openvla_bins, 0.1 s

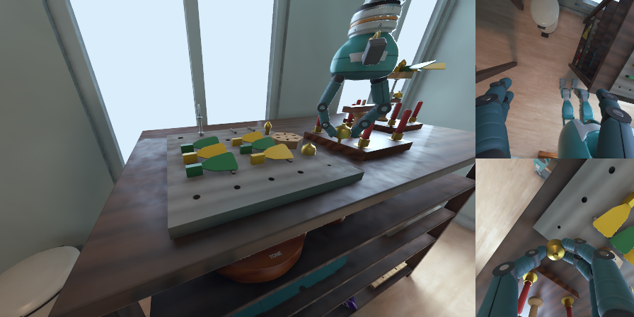R 207 -59 311, 0 91 41, -92 -16 36, 21, tips 0 -20 145, 12 18 146, -12 18 147. L -413 -148 13, 0 91 42, 82 -24 52, 126, tips 0 75 145, 12 -74 147, -12 -74 147. Base. Head -35 25. Camera 170, 0 -91 -42

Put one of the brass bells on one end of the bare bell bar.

140 115 135 128 128 128 12 128 128 128 128 127 128 128 128 128 128 128 128 128 128 128 255 128 128 128 128 128 128 128 128 128 128 128 128 128 128
